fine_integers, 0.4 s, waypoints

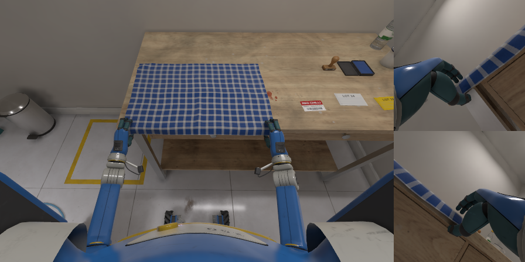R 517 -298 876, 87 0 -50, 50 0 87, 45, tips 15 17 124, 21 77 126, 4 77 125. L 527 285 871, 87 0 -50, -50 0 -87, 45, tips 15 -17 125, 21 -77 125, 4 -76 125. Base. Head 0 58. Camera 121 0 1498, 53 0 -85, 0 -100 0
51725,-29826,87590,15806,15889,9127,4471,1519,1701,12433,2115,7680,12561,407,7665,12527,52735,28499,87102,-15837,15833,-9101,4460,1532,-1691,12452,2103,-7654,12531,423,-7648,12523,0,0,0,-11,10116

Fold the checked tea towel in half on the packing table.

51321,-29826,87953,15800,15886,9134,3187,1522,2245,12434,2113,6820,12560,409,6924,12526,52086,28504,87565,-15834,15830,-9107,3160,1540,-2349,12453,2101,-6911,12529,425,-6908,12522,20,0,0,-22,10111
